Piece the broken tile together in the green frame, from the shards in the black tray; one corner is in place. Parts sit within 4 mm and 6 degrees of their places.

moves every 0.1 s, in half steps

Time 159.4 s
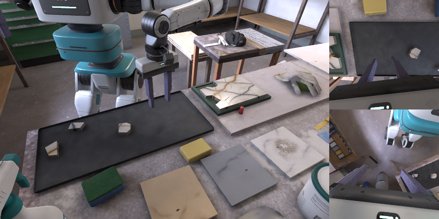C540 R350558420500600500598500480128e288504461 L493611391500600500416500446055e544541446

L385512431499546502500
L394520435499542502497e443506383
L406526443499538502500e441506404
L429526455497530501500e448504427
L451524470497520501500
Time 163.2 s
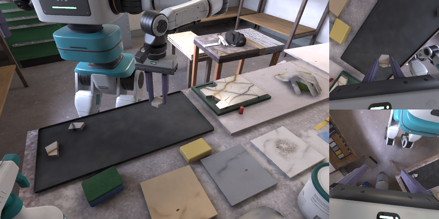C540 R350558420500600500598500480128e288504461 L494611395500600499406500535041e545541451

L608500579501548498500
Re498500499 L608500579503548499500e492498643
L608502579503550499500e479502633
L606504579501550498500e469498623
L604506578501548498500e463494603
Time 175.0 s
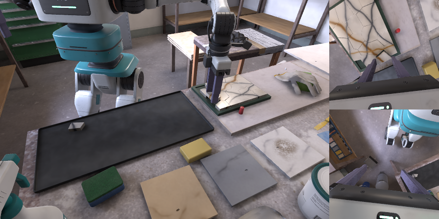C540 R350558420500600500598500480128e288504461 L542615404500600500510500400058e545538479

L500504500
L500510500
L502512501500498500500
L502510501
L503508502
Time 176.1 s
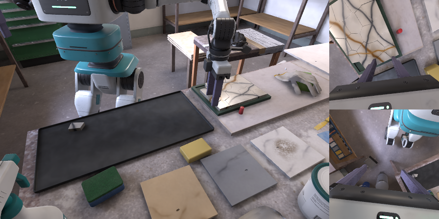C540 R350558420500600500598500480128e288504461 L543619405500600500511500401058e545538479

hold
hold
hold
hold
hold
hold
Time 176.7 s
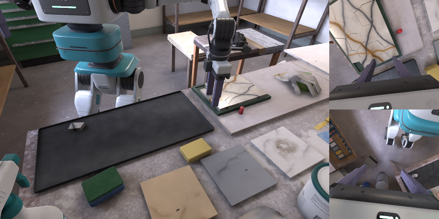C540 R350558420500600500598500480128e288504461 L543619405500600500511500401064e545538479

L500488500
L497474501500502500500
L491468499500504500500
L477468495500510500496
L444476487500524500500e503508488
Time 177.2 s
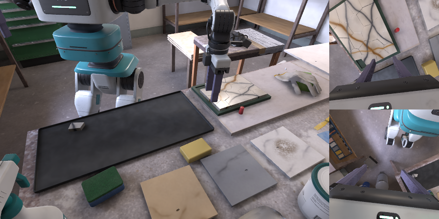C540 R350558420500600500598500480128e288504461 L540613404500600500507500400064e545538479

L408484480500540500494e505508467
L382492472500550500500e508506445
L367498469502558501500e506504422
L360502470502560501500e502504406
L360502470500560500500
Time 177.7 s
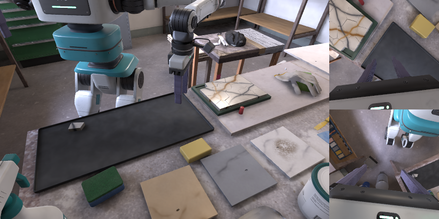C540 R350558420500600500598500480128e288504461 L508611397501600500460500408058e546540462

L360500470499560502500
L360500470501560503500
L360500470501560503500
L361500468501560503500e437504363
L360500470499560502500
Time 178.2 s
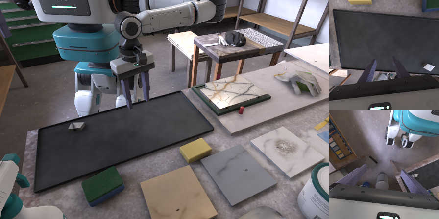C540 R350558420500600500598500480128e288504461 L470611389501600501416501445058e535542426

L360502470499560502500
L360508470499560502500
L362514469499558502500
L373520471499554502500
L390524475499548502500e398508444
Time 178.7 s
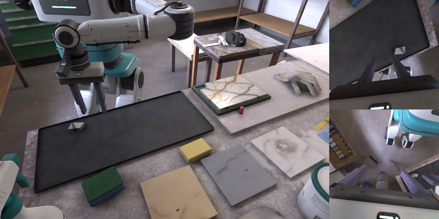C540 R349558420500600500598500480128e288504461 L433613381501600500400501497058e506544397

L415524480499536502500
L441522485499526502500
L466518490499514502500
L484510495499506502500
L495504497
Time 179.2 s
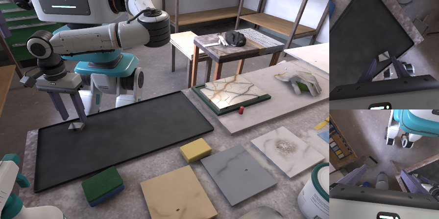C540 R349558420500600500598500480128e288504461 L418618378501600500402501519058e491546391

L498502499
hold
hold
hold
L500510500
L500518500500502500500
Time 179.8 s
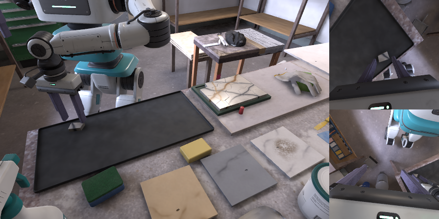C540 R350558420500600500598500480128e288504461 L418619378500600500402501519058e492547391

L501522498
L501522498
L500516500
L498510499
hold
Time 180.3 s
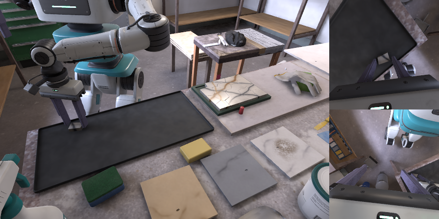C540 R350558420500600500598500480128e288504461 L418624378501600500402501520058e491549391

hold
L500500500500500500483
hold
hold
hold
hold
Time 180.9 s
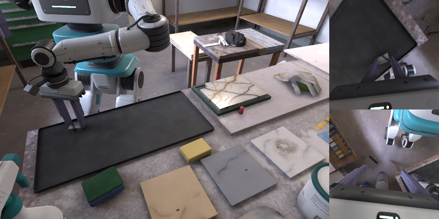C540 R350558420500600500598500480128e288504461 L418624378501600500402501520045e491549391

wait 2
L500498500500500500495
hold
L500500500
hold
L500496500
L500478500
L502460501
L508450503
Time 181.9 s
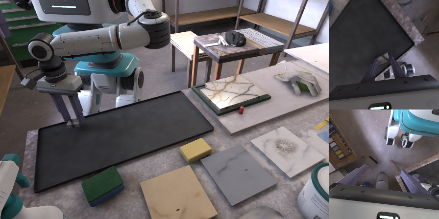C540 R350558420500600500598500480128e288504461 L418619378500600500402501520045e492547391

L522452507500498500500
L548462518502494501500
L578474527502492501500
L601488536500490500500
L614498542501490498500
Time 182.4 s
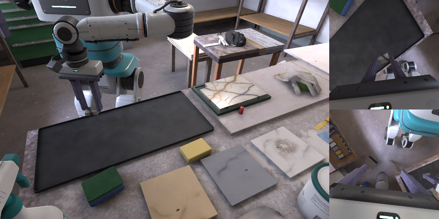C540 R350558420500600500598500480128e288504461 L437611385499600499401500513045e508543399

L619500545501490498500
L619500548501488498500
L618502549503488499500
L618502549503488499500
L620500551501488498500
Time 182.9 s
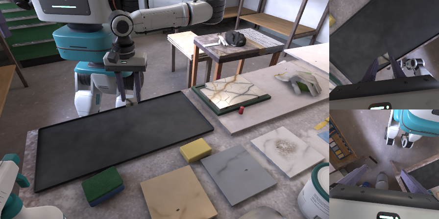C540 R350558420500600500598500480128e288504461 L470611397499600499400499502045e536542427

L619500552501490498500
L617500556501490498500e543488653
L618502557501488498500e525492658
L619500559501488498500e503494658
L619500559501488498500e488492653
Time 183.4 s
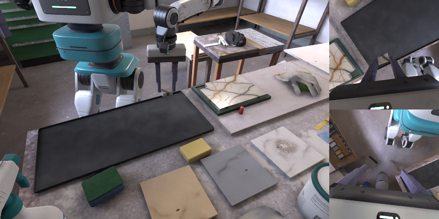C540 R350558420500600500598500480128e288504461 L502611413499600499400499492045e546539470

L618504561501488498500e473492635
L613506561501488498500e465492618
L606510558501490498500e463492596
L593512552501492498500e467494572
L572512540501492498500e475496548
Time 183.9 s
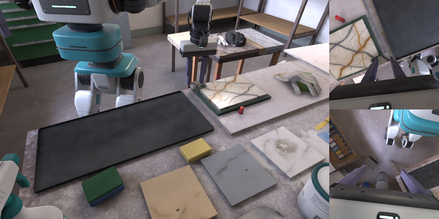C540 R350558420500600500598500480128e288504461 L530614428499600500402499482045e537537501

L551510529e483500529
L529506517501498498500e491498518
L514504507
hold
hold
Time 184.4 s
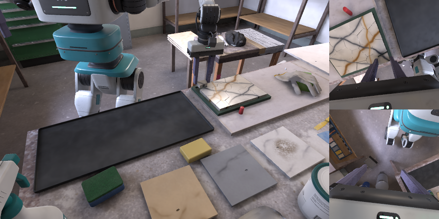C540 R350558420500600500598500480128e288504461 L536615431500600500402500481045e535537505

hold
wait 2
L500502500500498500500
L498506499
L498508499
L500510500
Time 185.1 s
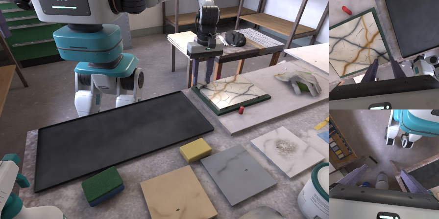C540 R350558420500600500598500480128e288504461 L536617431500600500402500480045e535537505

L502510501
L502508501
L501508498
L501508498
L503506499500500500510
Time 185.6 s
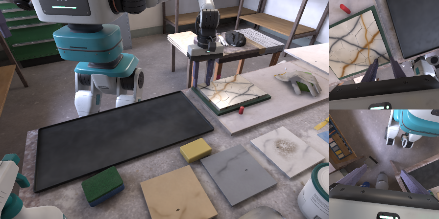C540 R350558420500600500598500480128e288504461 L536619431500600500402500480045e535537504

L500502500498500499505
hold
hold
hold
hold
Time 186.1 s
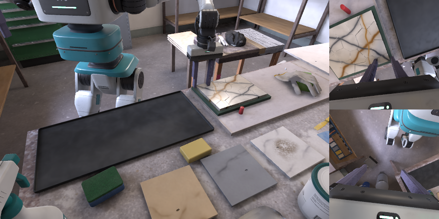C540 R350558420500600500598500480128e288504461 L536619431500600500402500480050e535537505

hold
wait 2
L502460501
L500420500502500501504e496492507
L492404494502502501500e501494498
L478410486500508500525e507492486
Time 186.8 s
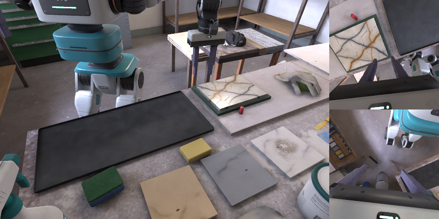C540 R350558420500600500598500480128e288504461 L535603430500600500402500481063e535536505

L450440467500522500500e521494461
L419474449502536501523e535500432
L394492435500546500500e543504406
L381498433500550500505e541502383
L374500436499552502500e533504363
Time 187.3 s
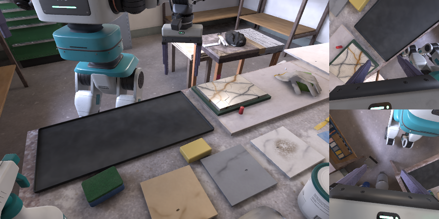C540 R350559420500600500598500480128e288504461 L510597415501600500402501519100e543535485

L372500440501554503500e524514351
L371500446501554503500e506516339
L372500451499554502500
L370500457499554502500
L368500463499552502500e445518337
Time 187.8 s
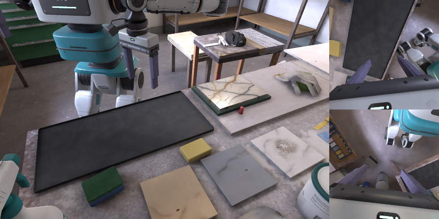C540 R350558420500600500598500480128e288504461 L478597403501600500421500561100e542540440

L367500469501552503500e426512348
L366500474499554502500
L366500478499554502500
L367500484499552502500
L378500492501548503500
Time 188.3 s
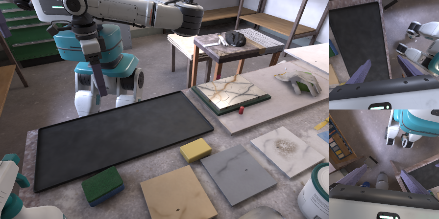C540 R350558420500600500598500480128e288504461 L438597396501600500464500593100e515543403

L392500496501542503500
L416500500499532502500
L440500501499524502500
L465500498499514502500
L484500499499506502500
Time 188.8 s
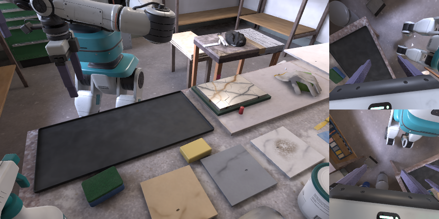C540 R349558420500600500598500480128e288504461 L421597396501600500487500599100e494544392

hold
hold
hold
hold
hold
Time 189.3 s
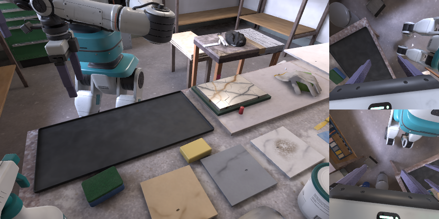C540 R350558420500600500598500480128e288504461 L421597396500600500488500599100e494544392

hold
hold
hold
hold
hold
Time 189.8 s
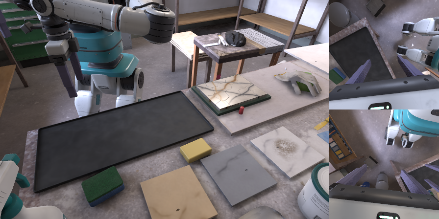C540 R350558420500600500598500480128e288504461 L421597396500600500488500599100e494544392

done
